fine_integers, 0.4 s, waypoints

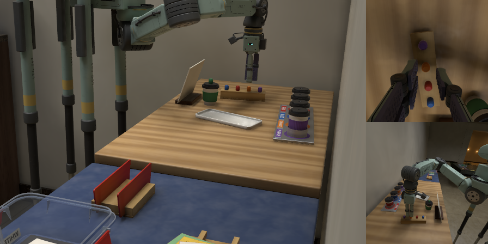R 633 85 85, 0 -1 -100, 1 -100 1, 27. Base. Camera 903 -1606 445, -28 91 -30, 95 30 3
63329,8533,8514,31327,140,72,2727,0,0,0

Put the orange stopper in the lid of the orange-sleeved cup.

63025,8617,5321,31431,154,-2,2727,0,-19,0
